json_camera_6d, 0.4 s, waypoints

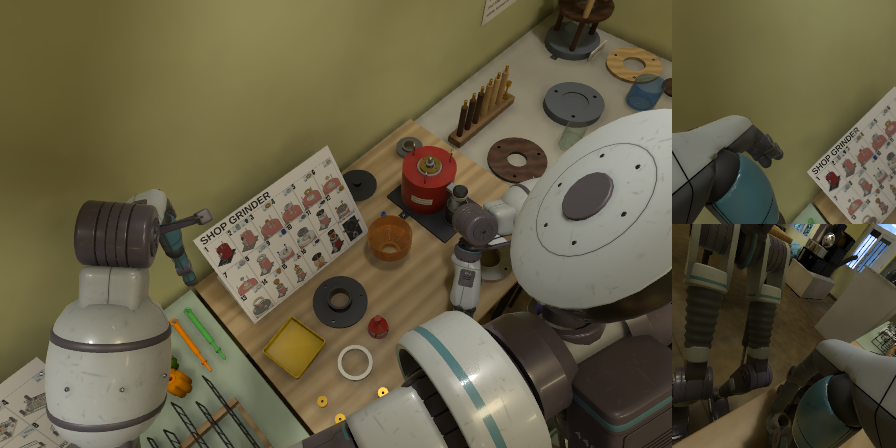R 328 218 1232, 8 53 84, -30 82 -49, 16, tips 21 39 154, 34 75 155, 10 76 155. L -281 36 833, 9 53 84, 45 73 -51, 119, tips 21 14 152, 30 -130 154, 6 -130 154. Base. Camera 1208, -9 -53 -85
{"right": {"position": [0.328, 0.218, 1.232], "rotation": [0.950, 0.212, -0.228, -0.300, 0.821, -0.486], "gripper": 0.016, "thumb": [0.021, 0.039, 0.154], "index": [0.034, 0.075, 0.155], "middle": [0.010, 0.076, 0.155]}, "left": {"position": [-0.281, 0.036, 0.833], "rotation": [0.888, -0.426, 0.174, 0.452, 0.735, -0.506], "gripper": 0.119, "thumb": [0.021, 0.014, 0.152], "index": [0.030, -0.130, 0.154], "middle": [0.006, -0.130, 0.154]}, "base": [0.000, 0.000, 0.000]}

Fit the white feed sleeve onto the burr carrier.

{"right": {"position": [0.328, 0.215, 1.228], "rotation": [0.950, 0.212, -0.228, -0.300, 0.821, -0.486], "gripper": 0.001, "thumb": [0.022, 0.049, 0.151], "index": [0.034, 0.072, 0.155], "middle": [0.008, 0.072, 0.154]}, "left": {"position": [-0.282, 0.035, 0.833], "rotation": [0.888, -0.425, 0.174, 0.451, 0.735, -0.506], "gripper": 0.119, "thumb": [0.021, 0.014, 0.152], "index": [0.030, -0.130, 0.154], "middle": [0.006, -0.130, 0.154]}, "base": [0.000, 0.000, 0.000]}
